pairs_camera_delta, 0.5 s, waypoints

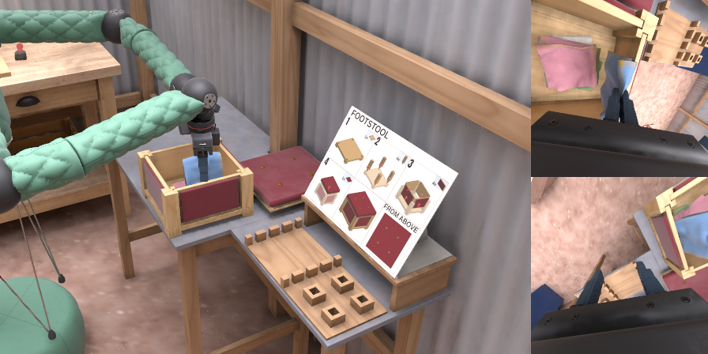R -161 -18 1536, -1 85 52, -16 -52 84, 59. L -191 -61 1779, 21 97 16, 41 6 -91, 4. Base. Camera 1103, 1 -85 -53

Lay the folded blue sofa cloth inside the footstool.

R: position x=+0 y=+0 z=+0 | L: position x=-3 y=+24 z=+18 rotation rx=-0.7 ry=+0.2 rz=-0.3 grip=-2 | base forward=+0 left=+0 turn_left=+0.0
